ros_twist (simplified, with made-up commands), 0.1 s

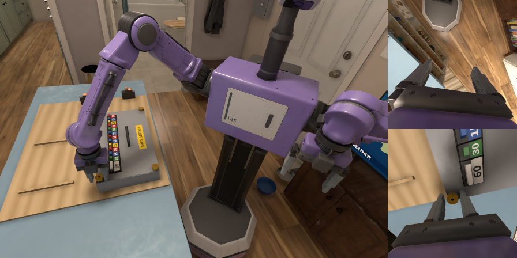R 477 -405 910, 0 0 -100, -67 74 0, 37. L 301 197 1134, 0 0 -100, 0 100 0, 94. Base. Camera 743 54 1562, -69 -29 -66, -46 88 9

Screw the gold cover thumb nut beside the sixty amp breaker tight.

right_twist: {linear: {x: -0.011, y: -0.002, z: 0.007}, angular: {x: 0.00, y: 0.00, z: 2.26}}
right_gripper: {position: 0.037}
left_twist: {linear: {x: 0.000, y: 0.000, z: 0.000}, angular: {x: 0.00, y: 0.00, z: 0.00}}
left_gripper: {position: 0.094}
cmd_vel: {linear: {x: 0.000, y: 0.000}, angular: {z: 0.00}}
